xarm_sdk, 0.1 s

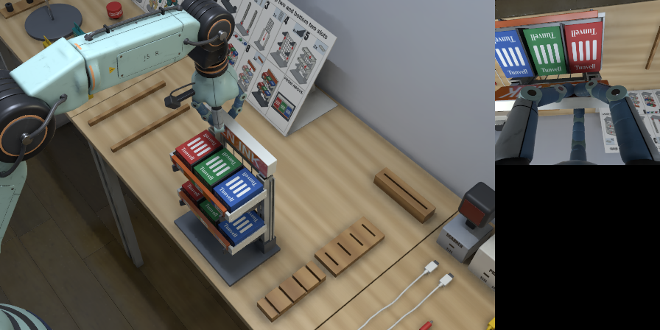R 558 4 1186, 5 -1 -100, 58 81 3, 16, tips 0 -14 143, 9 -2 139, -21 15 145. Base. Camera 102 -655 2062, 38 48 -79, 77 -63 -1
arm.set_servo_cartesian([558.2, 4.0, 1186.4, 178.5, 2.7, 144.5])
arm.set_gripper_position(98)
arm.move_thumb(0.0, -13.6, 142.7)
arm.move_index(8.6, -1.8, 139.3)
arm.move_middle(-21.2, 15.2, 145.4)
base.move(0.0, 0.0, 0.0)

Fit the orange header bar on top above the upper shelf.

arm.set_servo_cartesian([558.6, 4.3, 1186.0, 179.1, 3.3, 144.3])
arm.set_gripper_position(6)
arm.move_thumb(-1.0, -11.3, 142.1)
arm.move_index(-5.6, 9.2, 135.0)
arm.move_middle(7.4, -3.1, 127.2)
